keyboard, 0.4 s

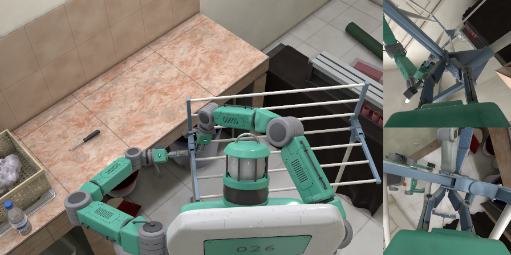R -33 1668 1182, -23 97 -12, -9 11 99, 7. L -85 1673 1176, 100 0 9, -5 86 50, 15. Base. Camera 1821, -3 79 62, 100 4 0

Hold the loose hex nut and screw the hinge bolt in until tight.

R> x1 L> d1 k48 l5
